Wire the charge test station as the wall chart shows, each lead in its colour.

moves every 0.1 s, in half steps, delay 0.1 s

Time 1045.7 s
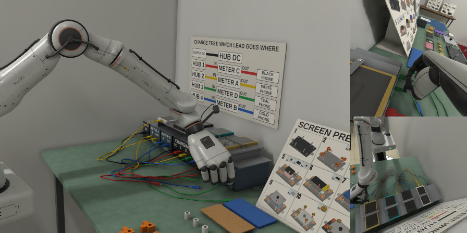C514 R545627525524595522546509411000t524558655i527574657m509561593r486558583l470558575e427512505

Rr500502498
Rt503519489m500502498l500501499
Rr500502499l500501499
Rm500501499r499502499
hold
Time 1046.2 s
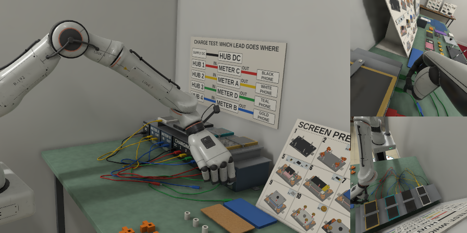C514 R545627526524595522545509411000t524558655i526574657m510563590r486560580l469559573e427513506

R501496502t503517490i504484489m500500501r500500501l501499501
R491496496t502507494i502494494m500497505r500497504l502497504
R488496495t501496499i500505498m499500508r500499507l501498506
Rt500492499i499509499m499499509r500498508l501498507
R490488494t500491500i498509500
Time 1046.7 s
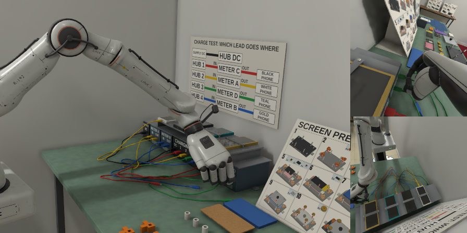C514 R544627525524595522546509412000t525557654i527577655m509562595r486559585l469557577e426511505

R486472494t500494501m500500503r500500503l500500502
R470466498500504500500t500499501i500501501m500500503r500500503l500500502
R448474506501514502500m500500503r500500503l500500502
R428488516501520502500t500501500i500499500m500500503r500500503l500500502
R415496522500524500500m500500503r500499502l501500502
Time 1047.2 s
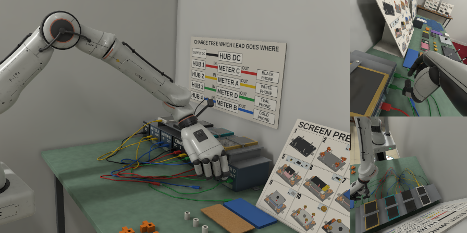C514 R537621525525594521542509409002t525550655i526584657m509562602r486558591l469556582e421506504

R408498522498524501500m500500503r500499502
R405500523499524502500
R405500523501526502500l500499501
R405500525501526502500
R403500525501524502500
